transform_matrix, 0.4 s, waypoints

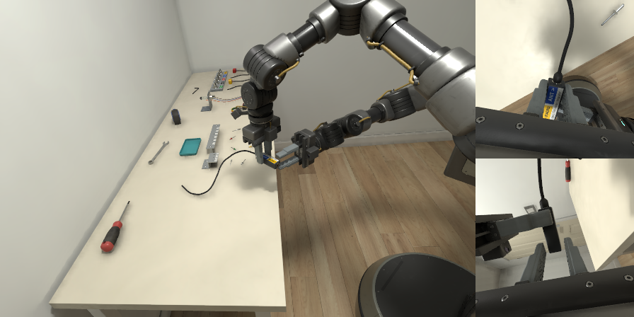R 488 341 125, 16 99 0, 0 0 -100, 30. L 534 365 131, 1 0 -100, 1 -100 0, 24. Camera 49 812 606, 66 -48 -58, -65 -75 -13
right matrix: 0.988 0.001 0.156 0.488 -0.156 0.000 0.988 0.341 0.001 -1.000 0.001 0.125; gripper: 0.030
left matrix: 1.000 0.011 0.007 0.534 0.011 -1.000 0.000 0.365 0.007 0.000 -1.000 0.131; gripper: 0.024

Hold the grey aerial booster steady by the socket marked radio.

right matrix: 0.988 0.001 0.156 0.490 -0.156 0.002 0.988 0.364 0.001 -1.000 0.002 0.125
left matrix: 1.000 0.011 0.006 0.534 0.011 -1.000 0.000 0.365 0.006 0.000 -1.000 0.131; gripper: 0.000
